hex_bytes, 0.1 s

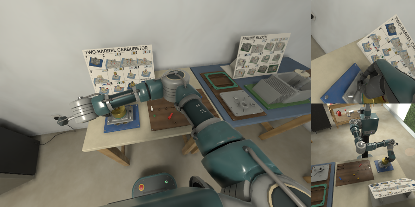R -257 476 303, 15 98 10, -38 -3 92, 0, tips 16 36 124, 17 58 125, 6 45 63, -10 43 56, -22 42 51. Base. Head -10 52. Camera 548, 0 79 61, 100 0 0

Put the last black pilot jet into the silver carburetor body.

8017FE807800800800FFF7E77C081A80083381A800800800800800800800800800800800800800800
